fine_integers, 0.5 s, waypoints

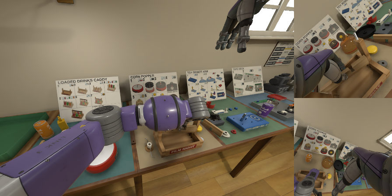R 555 -163 488, 0 0 -100, 100 0 0, 96, tips 15 -12 123, 21 106 124, 4 106 125, -13 107 122. L 589 -87 111, 0 3 -100, -98 -19 -1, 8, tips 15 -33 124, 21 -56 125, 4 -56 125, -13 -55 121. Base. Head 10 30. Camera 191 16 502, 85 16 -50, 18 -98 0
55494,-16331,48844,-22220,-22204,0,9600,1494,-1203,12306,2111,10563,12425,394,10632,12533,-1255,10667,12163,58918,-8687,11058,-24047,19845,240,751,1506,-3331,12449,2055,-5613,12523,425,-5551,12505,-1258,-5529,12124,0,0,0,1803,5244

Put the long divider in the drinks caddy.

55489,-16309,48850,-22218,-22206,-2,9600,1492,-1200,12307,2113,10562,12425,393,10631,12533,-1256,10666,12164,58921,-8699,10001,-25527,18047,315,0,1441,-4451,12132,2017,-4957,12285,382,-5177,12337,-1251,-5499,12099,-22,18,1,1803,5244
